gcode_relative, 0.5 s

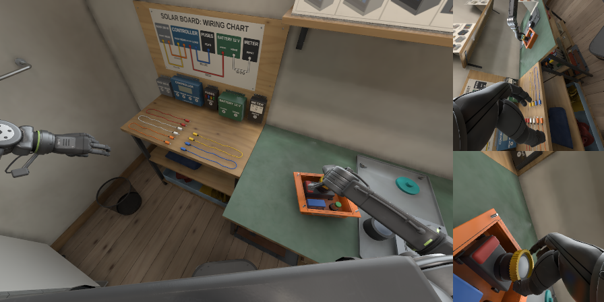R 399 -442 936, -11 -41 -91, 96 -27 0, 34, tips 12 8 104, 12 72 105, 5 38 53, -8 35 47, -18 35 43. L 496 401 1091, 42 3 -91, -9 100 0, 56, tips 13 -5 105, 20 -74 106, 5 -74 106, -8 -34 55, -18 -33 50. Base. Head -5 52. Camera 127 -6 1535, 61 -5 -79, -9 -100 0

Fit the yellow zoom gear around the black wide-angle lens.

T1 G91 G1 X0.0 Y-0.5 Z-12.0 A0.0 B0.0 C0.0 S19.2
T2 G91 G1 X0.0 Y0.0 Z0.0 A0.0 B0.0 C0.0 S56.4
